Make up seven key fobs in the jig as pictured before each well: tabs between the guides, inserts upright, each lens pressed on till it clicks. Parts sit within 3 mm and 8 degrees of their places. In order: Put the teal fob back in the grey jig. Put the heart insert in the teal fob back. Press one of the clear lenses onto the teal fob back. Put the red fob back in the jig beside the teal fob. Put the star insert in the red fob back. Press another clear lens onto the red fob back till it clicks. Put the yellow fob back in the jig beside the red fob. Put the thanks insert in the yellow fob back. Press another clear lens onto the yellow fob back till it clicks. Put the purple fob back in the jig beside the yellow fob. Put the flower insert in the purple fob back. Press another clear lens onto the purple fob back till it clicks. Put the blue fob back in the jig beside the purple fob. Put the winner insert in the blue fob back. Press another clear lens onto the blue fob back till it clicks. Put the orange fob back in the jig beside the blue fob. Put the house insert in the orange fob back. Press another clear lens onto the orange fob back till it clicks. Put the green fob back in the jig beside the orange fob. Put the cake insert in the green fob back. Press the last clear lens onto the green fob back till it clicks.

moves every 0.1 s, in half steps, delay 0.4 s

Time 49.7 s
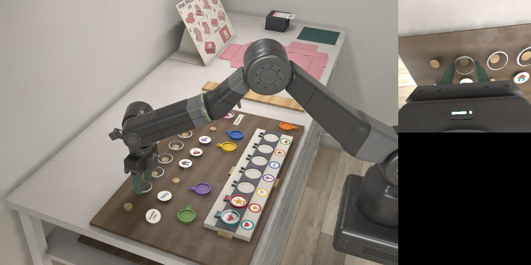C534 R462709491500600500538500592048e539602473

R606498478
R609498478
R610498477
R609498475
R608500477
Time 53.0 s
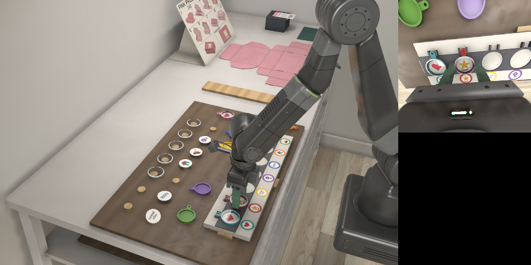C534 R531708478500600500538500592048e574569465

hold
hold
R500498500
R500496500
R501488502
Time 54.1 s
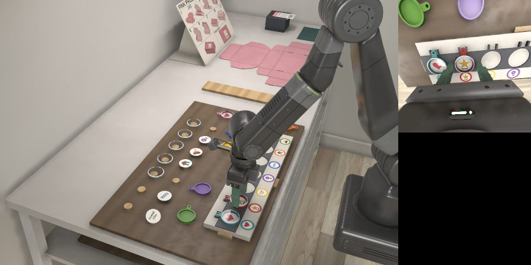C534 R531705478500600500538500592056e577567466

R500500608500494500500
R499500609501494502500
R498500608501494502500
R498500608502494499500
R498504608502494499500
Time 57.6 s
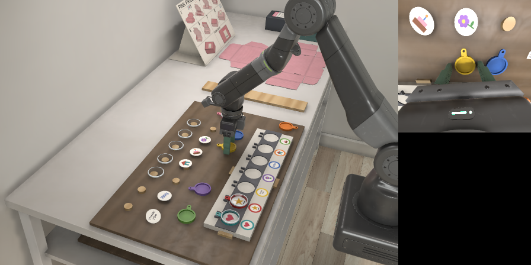C534 R527713547500600500528500596050e567581506

R502482499
R502468496
R503452487
R506452464500502500500
R512468433
R516484409500504500500
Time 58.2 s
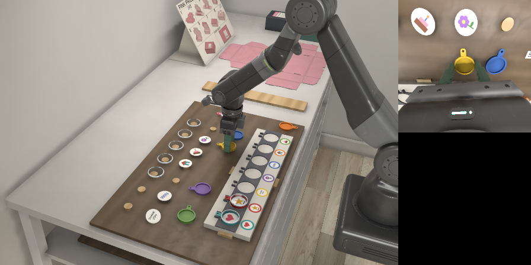C534 R527711547500600500528500596049e569579505

R519494397497506500500
R519498394497508500500
R519500394500508500500
R519500394500508500500
R520502395498506501500
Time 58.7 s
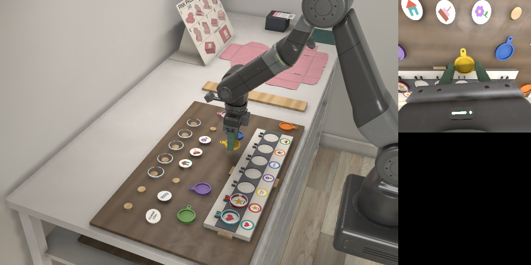C534 R530703535500600501530499595049e574572496

R519506407498504501500
R515506423
R509506448499502498500
R506502472
R503500487
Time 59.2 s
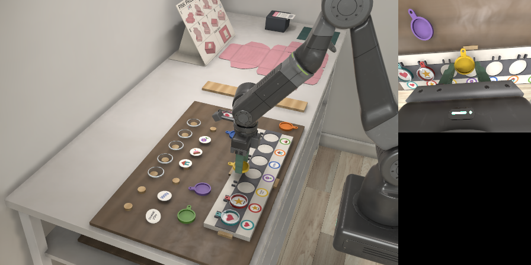C534 R535703506500600500536500593049e579566481

hold
hold
hold
hold
hold
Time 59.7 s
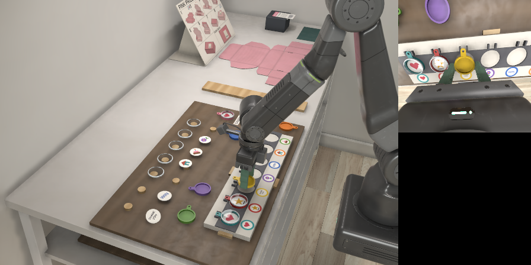C534 R537704493500600500538500593049e579565474

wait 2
R503504500
R504512502
R504520502
R501520502
R500516500
R502510499
R503506500
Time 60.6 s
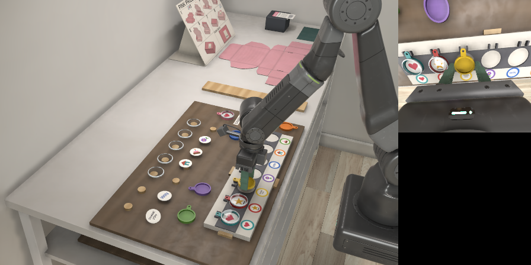C534 R538706493500600500538500593049e578566474

hold
hold
R503502500500500500510
R502502499500500500508
hold
hold
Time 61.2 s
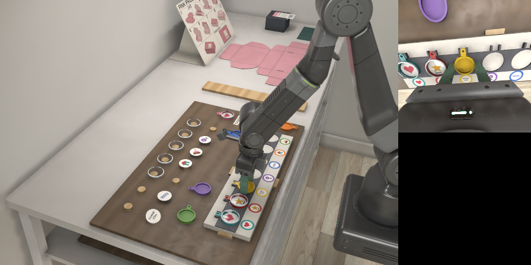C534 R538709494500600500538500593049e575568475

R503496500
R501486502
R500474500501502502494
R489472493503506503500
R474476487508512504500
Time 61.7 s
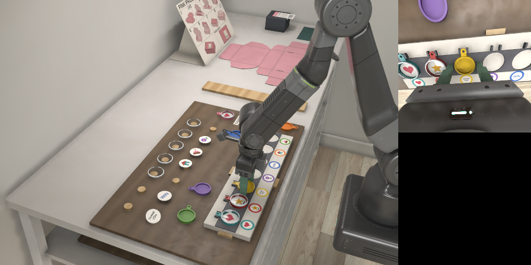C534 R538710493500600500538500593057e575568475

R443484474512522505500
R417494462515530509500
R405500453516532510500
R401498452517532512500
R400498453517532515500
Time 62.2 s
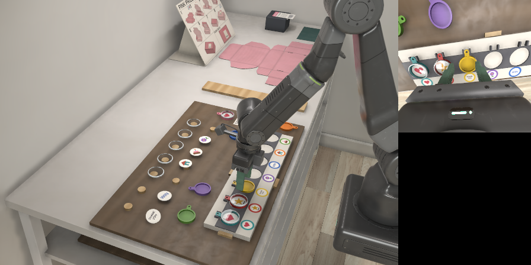C534 R531704490497600506547496588051e578566471

R400498453517530515500
R401500452515530516500
R402502453514532517500
R404506455515532519500
R406512455514530520500
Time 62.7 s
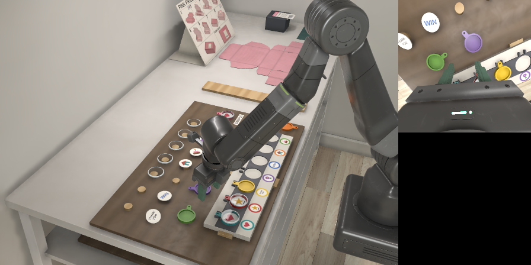C534 R507704479492597521569490572051e568573461

R420514462514528520500
R436510472512524518500
R460506483507516515500
R484502493505510509500
R496500498
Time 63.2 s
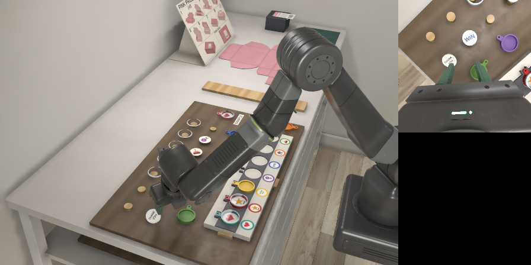C534 R480706465485591538588494547051e555586449

hold
hold
hold
hold
R504502505497498500500
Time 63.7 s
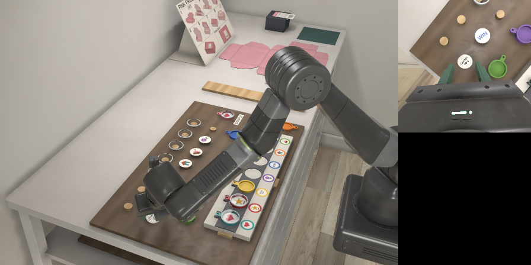C534 R472708462482587545593500537051e550594444

R502510512490498498500
R500516513490498498500
R499520511
R499516508
R501508507
R503502503500500500484
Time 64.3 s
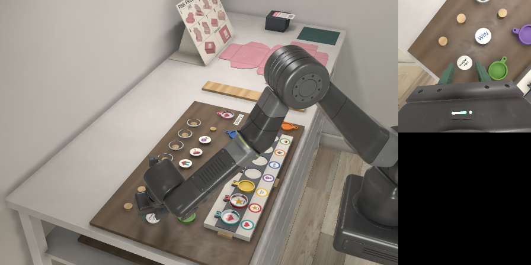C534 R472710464483590541592500538051e549594446

hold
hold
hold
hold
R501498502
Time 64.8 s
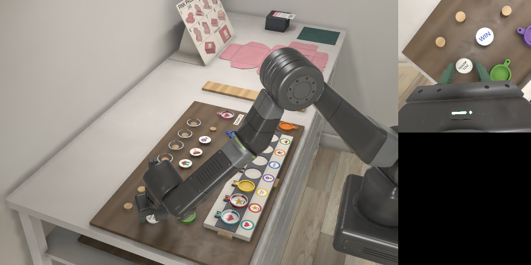C534 R472713465483590541592500538051e547596446

R501490502
R501480502498500501495
R508466504
R519454508497500500500
R540460517495500497500
R571478530491500495500
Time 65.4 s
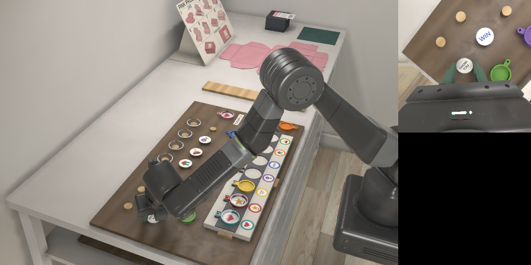C534 R472711465483590540592500538040e548595447

R593494541484500493500
R604498545481500492500
R606500545480500491500
R606500545480500491500
R606502545480500491500
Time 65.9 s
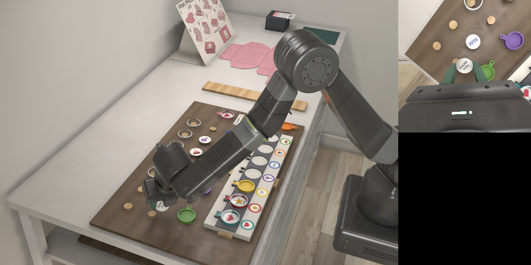C534 R483704469485592535592500539040e558583453

R605502543480500491500
R604502545480500491500
R604504545481500492500
R594506539484500493500
R581506532488500495500
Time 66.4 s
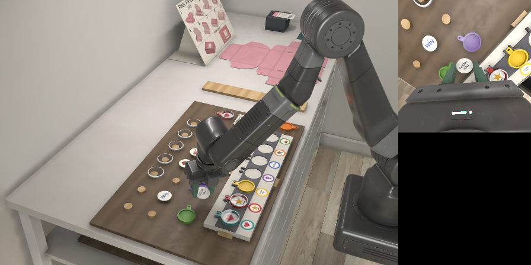C534 R511704482492598516592501539040e570571464

R556504524492500496500
R531502513496500495500
R514500504
R503500500500500500500
R500498500
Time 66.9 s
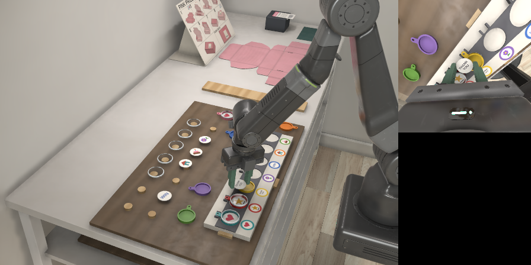C534 R534706492498600502592501539040e577567473

hold
hold
hold
R503504500
R502510499
